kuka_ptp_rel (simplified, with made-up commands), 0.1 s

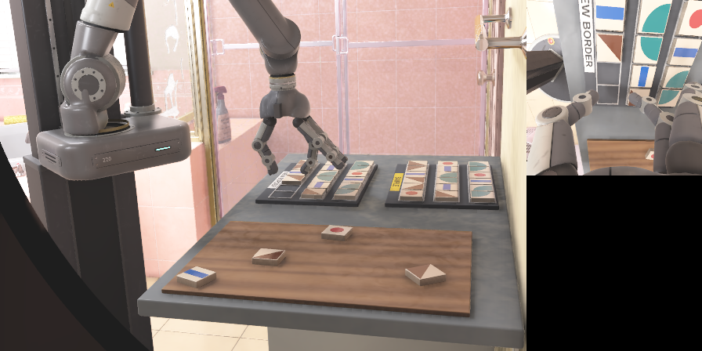R joints -59 17 8 129 -15 38 22, 228 372 76, 2 2 -100, 78 63 3, 52, tips 0 -39 176, 30 117 163, 0 36 178, -30 121 160. Torso joints 713. Base. Camera 1471 -527 472, -80 53 -26, 57 82 -6

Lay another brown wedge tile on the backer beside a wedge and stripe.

PTP_REL {A1 2.66, A2 -0.58, A3 -0.60, A4 0.89, A5 0.43, A6 -0.43, A7 -3.15}
GRIP(51.5)
SET_ring({ring_x 0.0, ring_y 0.9, ring_z -0.2})
